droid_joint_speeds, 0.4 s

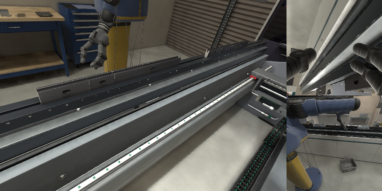R joints 103 67 -118 106 -84 -37 111, 721 -693 1044, 25 -58 -78, 93 35 4, 60, tips 0 -42 176, 15 41 178, -15 40 178. Torso joints 821. Camera 1450 -978 1421, -57 57 -60, 62 77 14

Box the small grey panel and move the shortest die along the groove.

[0.54, -0.23, -0.55, -0.03, 0.01, 0.29, 0.47, 0.61, 0.000, 0.000, 0.000, 0.000, 0.000, 0.000, 0.000, 0.000, 0.000, 0.001]
